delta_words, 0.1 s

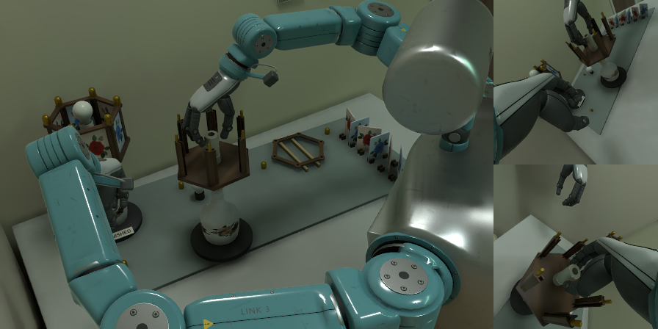R -99 620 920, -1 100 0, -94 -1 -33, 34, tips 15 23 124, 24 72 125, 6 72 125. L -257 615 693, 0 100 0, -2 0 -100, 34, tips 15 -22 124, 24 -71 125, 7 -71 125. Base. Camera 927, -3 60 80, 100 5 0

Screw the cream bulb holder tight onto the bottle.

R left 1 away 1 ccw 25 open 1t500500500i500500500m500501500 L right 0 tipaway 0 close 1t500500500i500501500m500500500 B500500500
